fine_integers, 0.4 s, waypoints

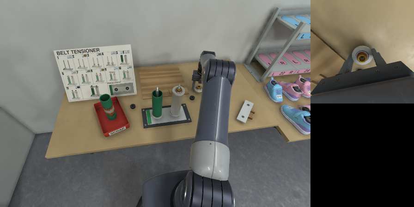R 667 -231 28, -1 0 -100, -36 -93 1, 57. Base. Head -8 51. Camera 17 142 729, 62 -9 -78, -14 -99 0
66687,-23141,2843,30846,-5665,-74,5698,0,0,0,-1399,8901

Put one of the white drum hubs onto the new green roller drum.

64510,-19302,17254,31076,-4100,-88,4711,1,9,0,-1417,8889
